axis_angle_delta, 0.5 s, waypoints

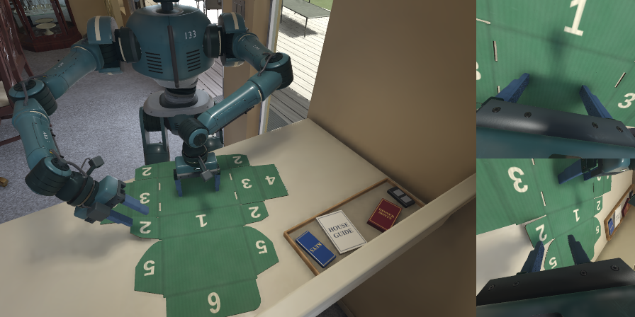R 604 -139 80, -1 62 -78, 0 78 62, 47. L 488 25 15, 1 0 -100, 0 -100 0, 99. Base. Camera 1065 0 646, -73 18 -66, 22 98 3

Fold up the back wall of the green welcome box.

right position: 0.1 -3.7 -4.6; rotation: 1.00 -0.02 -0.03 11.3; gripper: 3.1
left position: -0.1 0.0 -2.1; rotation: 0.35 0.94 -0.04 0.5; gripper: 10.0
base: 0.0 0.0 0.0
